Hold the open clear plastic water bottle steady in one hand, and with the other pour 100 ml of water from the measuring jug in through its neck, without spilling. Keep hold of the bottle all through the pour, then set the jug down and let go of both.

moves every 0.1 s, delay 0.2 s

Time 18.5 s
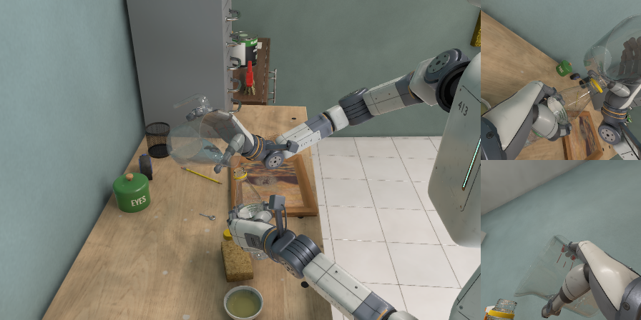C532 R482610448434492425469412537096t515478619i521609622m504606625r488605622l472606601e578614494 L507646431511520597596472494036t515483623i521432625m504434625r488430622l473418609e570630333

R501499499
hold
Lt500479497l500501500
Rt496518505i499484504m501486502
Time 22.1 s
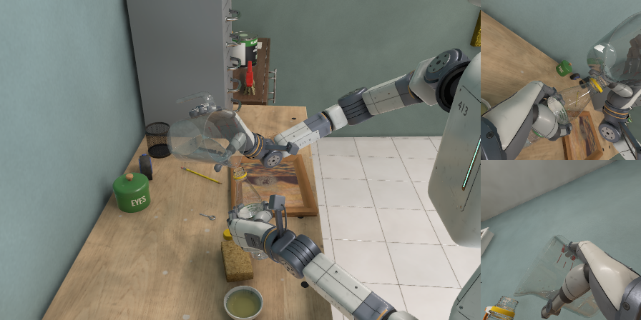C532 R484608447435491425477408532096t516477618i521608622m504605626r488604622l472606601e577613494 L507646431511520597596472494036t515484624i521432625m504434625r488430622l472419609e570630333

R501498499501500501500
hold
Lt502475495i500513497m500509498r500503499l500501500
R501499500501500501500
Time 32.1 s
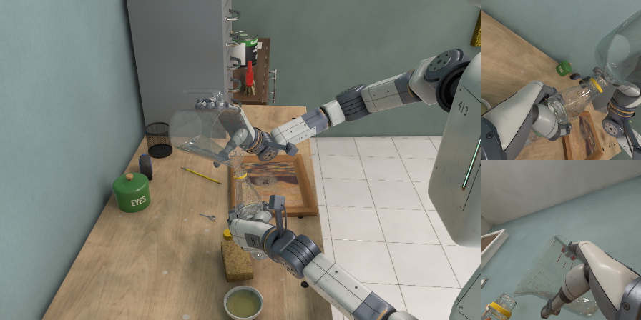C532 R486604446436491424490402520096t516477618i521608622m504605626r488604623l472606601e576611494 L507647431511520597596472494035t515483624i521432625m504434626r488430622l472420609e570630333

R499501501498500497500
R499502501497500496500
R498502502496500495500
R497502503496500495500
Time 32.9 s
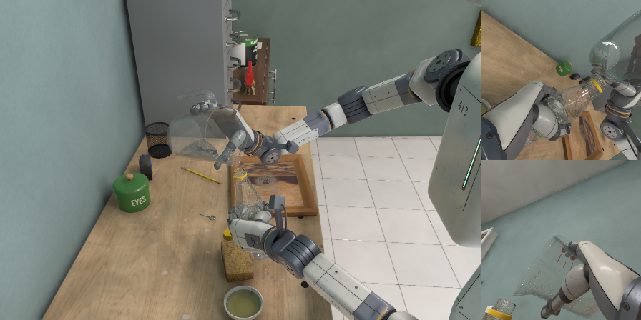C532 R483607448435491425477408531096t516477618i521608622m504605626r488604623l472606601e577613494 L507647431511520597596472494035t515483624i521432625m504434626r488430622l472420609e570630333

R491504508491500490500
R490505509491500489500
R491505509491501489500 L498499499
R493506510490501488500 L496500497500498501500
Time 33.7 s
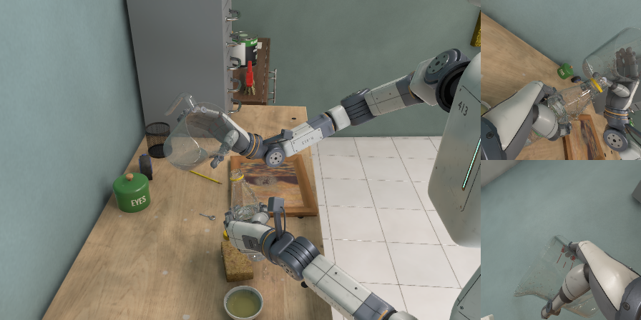C532 R478614455430490430453433557096t516477618i521608622m504605626r488604623l472606601e581615495 L503647430506519598597475499035t515483624i521432625m504434626r488430622l472420609e571631334

R528525499488508491500 L478500487502489505500
R531526498488508491500 L475501486502488506500
R532527498488508491500 L474501486502487506500
R531526498488508492500 L475501486502487506500
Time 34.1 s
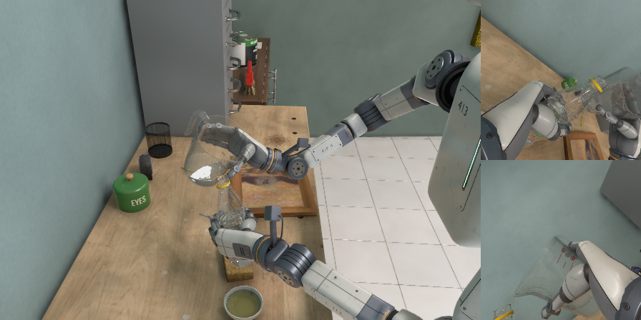C532 R489625456420489440451453573096t515477618i521608622m504605626r488604623l472606601e593620495 L492647424488516598597483514035t515483624i521432625m504434626r488430622l472420609e574634339

R532528498488509491500 L475501486502487506500
R531527498488509491500 L474500487502487506500
R530526497488508492500 L475501487502487505500
R530526495489508492500 L475502487502487505500
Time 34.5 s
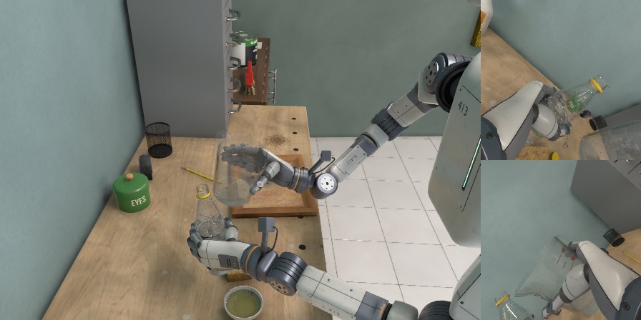C532 R503638456412491454457474587096t515477618i521608622m504605626r488604623l472606601e604625492 L480647418468511594594491533035t515483624i521432625m504434626r488430622l472420609e576637348

R530524492491508493500e516509489 L476502488502488506500
R528521488492509494500 L478502490502489505500
R526519482494510496500 L481504492501491504500
R524516477496509498500 L486506494501493503500
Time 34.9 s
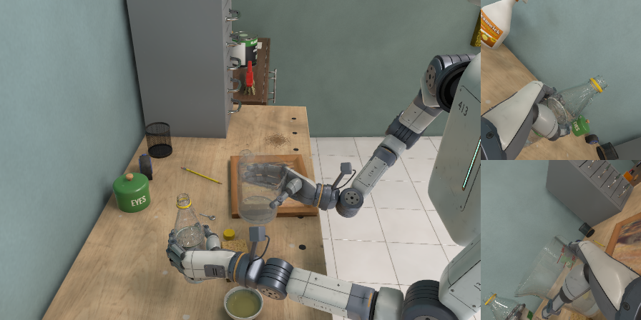C532 R516649453406495467468492594096t515477618i521608622m504605626r488605623l472606601e612630487 L469648412451504587587497549035t515483624i521432625m504434626r488430622l472420609e574636357

R523515473498509499500 L490508495501495503500
R521514471500510500500 L493510497501496502500
R517513474500509500500 L496512498
R514513478500507500500 L499514500
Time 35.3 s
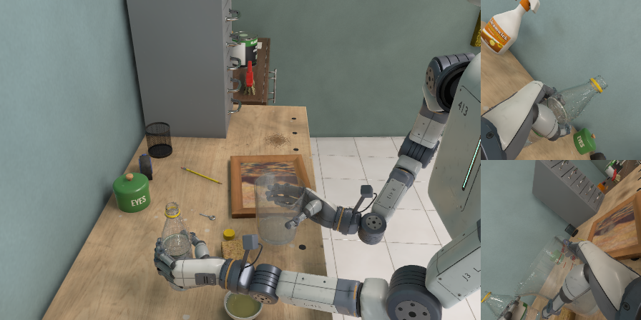C532 R526656442402496482482496598096t515477618i521608622m504605626r488605623l472606601e616637472 L463652410444500583583500556035t515483624i521432625m504434626r488430622l472420609e569633361

R510512485500504501500 L500513500
R507513490500502500500 L501512501e490494500
R503511495500501500500 L500508501
R501509498 L500507499
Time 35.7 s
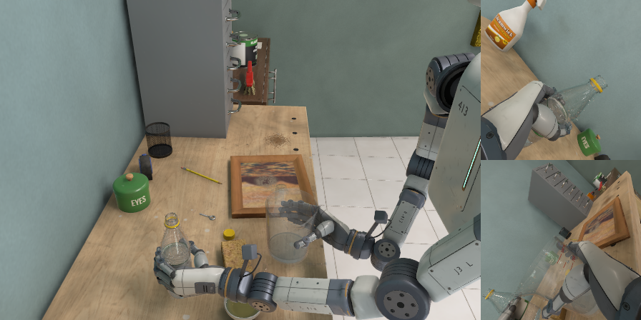C532 R530662435401496490490496599096t515477618i521608622m504605626r488605623l472606601e616640462 L463658410443500582582500557035t515483624i521432625m504434626r488430622l472420609e565631362

R500506500 L500505500
R500503500t498518505r500492502 L500503500
R500501500
hold
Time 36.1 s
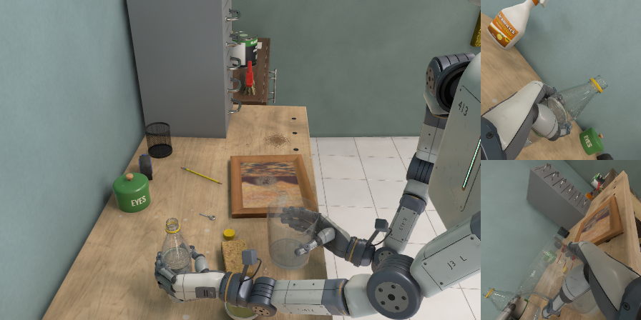C532 R530665435401496490491496599096t515477618i521608622m504605626r488605623l472606601e616641460 L463660410443500582582500557035t515483624i521432625m504434626r488430622l472420609e563629363

hold
R501500500t498517505i499486504m501490501r500493501 L500500500t501481497i499510498m500507498r500502499l500501500
Rt498505502i500495502m500497501r500498500 Lt500494499i500504499m500503499r500501500
Rt500499499i500501499m500501499r500501500l500501499 Lt500501500i500499500m500499500r500499500l500499500e497499497
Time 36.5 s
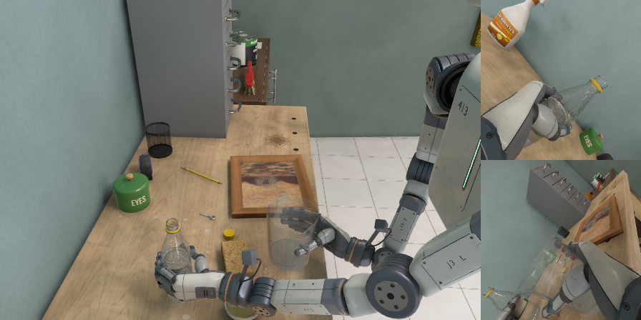C532 R530665435401496490490496599096t515477619i521609622m504606626r487605623l472606601e616641460 L463660410443500582582500557035t515483624i521432625m504434626r488430622l472420609e563629363

Rt500497497i500502498m500503498r500503499l500503498 Lt500503500i500497500m500497500r500497500l500496500
Rt500495496i500504497m500504497r500505498l500506496 L500501499t501504500i500495500m500495500r500495500l500494500
Rt500493494i501513491m501513491r501511493l500510492 Lt501515500i500481500m500481499r500483500l500488499
Rt498496496i501513491r501509494 Lt501526499i500472500m500469499r500475500l500482495
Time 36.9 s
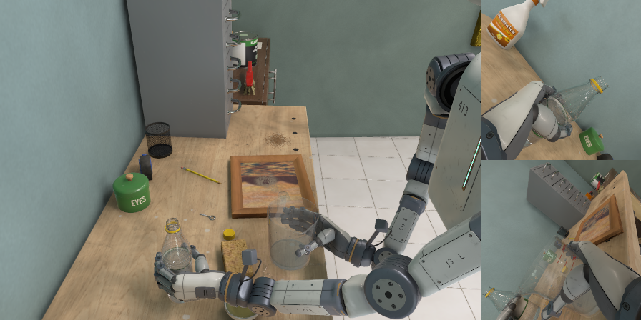C532 R531665434401496490490497599096t515474616i521612619m504609624r487609621l472609599e616641460 L463660410443500582582500557044t515488624i521428625m504430626r487426622l472416609e562629362

R500501500t500500499i500506497m500509494r500507495l500506495 Lt500520500i500480500m500475499r500479499l500488496
Rt500503501i500499502r500506496 Lt500505500i500490499r500489499
Li500498500
Rt501502501r500503498 Lt500495501
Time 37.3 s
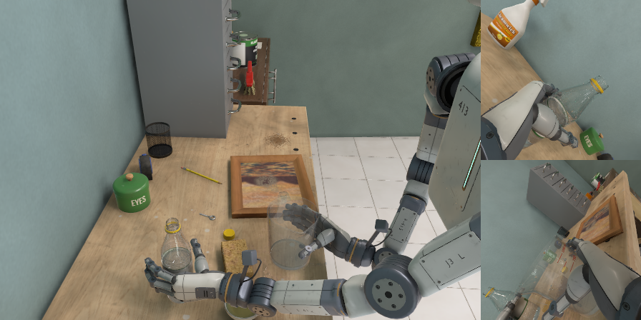C532 R531666434401496490490496599096t514470612i521623613m504621616r488619614l472618591e616641460 L463660410443500582582500557094t515510624i521402625m504401625r487401621l472400605e562629362

Rt501502501
hold
Rt501499500
hold
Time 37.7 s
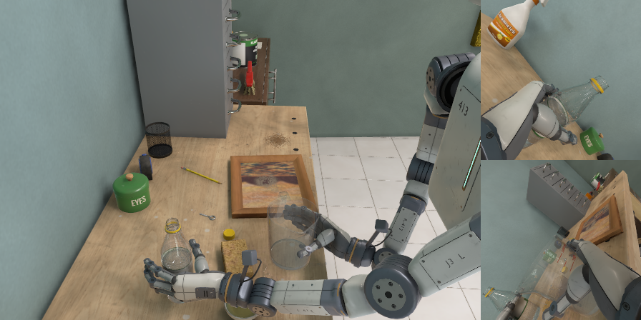C532 R531666434401496490490496599096t514474614i521621615m504622616r488622612l472618591e616641460 L463660410443500582582500557090t515506625i521401626m504400625r487401621l472400605e562629362

hold
hold
hold
hold
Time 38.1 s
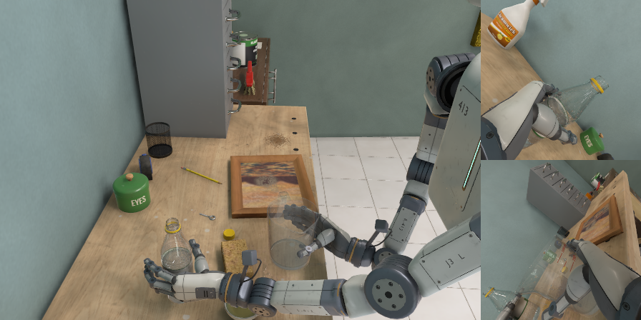C532 R531666434401496490490496599096t515473614i521621615m504622616r488622612l472618591e616641460 L463660410443500582582500557090t515505625i521401626m504400625r487401621l472400605e562629362

hold
R501500500
R503500500 L501500500
R506500500
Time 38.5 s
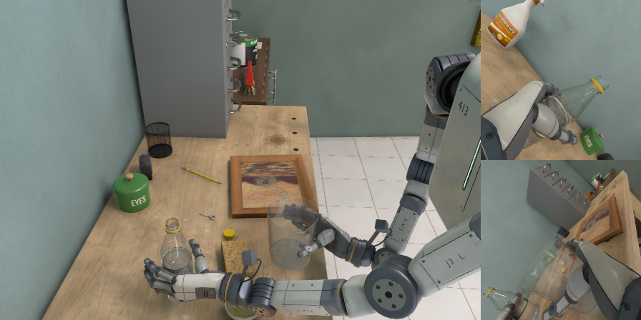C532 R531666434401496490490496599096t515473614i521621615m504622616r488622612l472618591e616641460 L463660410443500582582500557090t515505625i521401626m504400625r487401621l472400605e562629362

R510500501 L500500499
R514500501
R517500501
R520501501
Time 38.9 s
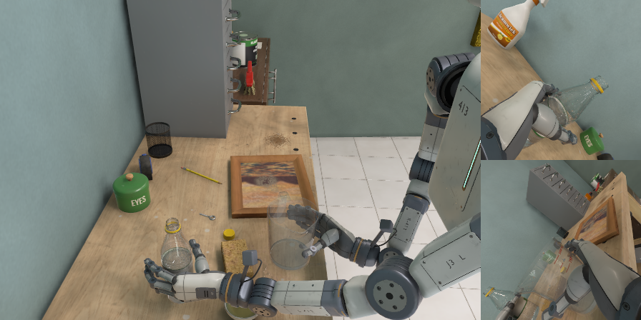C532 R535666435401496490490496599096t515473614i521621615m504622616r488622612l472618591e618640461 L463660409443500582582500557090t515505625i521401626m504400625r487401621l472400605e562629362

R521501501
R520500501 L501500499
R518501502 L502500497
R516501502 L504500493
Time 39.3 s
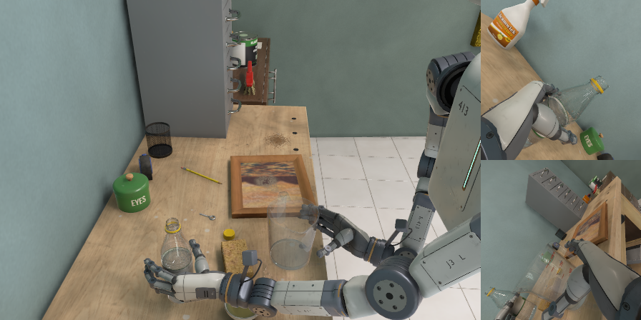C532 R544666435401496490490496599096t515473614i521621615m504622616r488622612l472618591e624639462 L463660409443500582582500557090t515505625i521401626m504400625r487401621l472400605e562629362

R511500500 L508498487
R507500500 L512496482
L515496478
R501500500 L517495475
